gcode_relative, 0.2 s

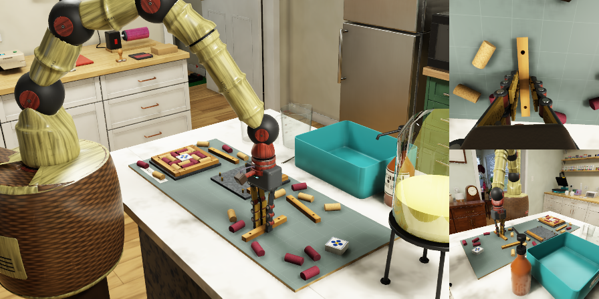R 268 -549 33, 0 0 -100, -30 -96 0, 21. Base. Camera -879 -1191 832, 76 51 -40, 54 -84 -5

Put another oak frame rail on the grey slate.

G91 G1 X0.0 Y0.0 Z0.0 A0.0 B0.0 C0.0 S13.4
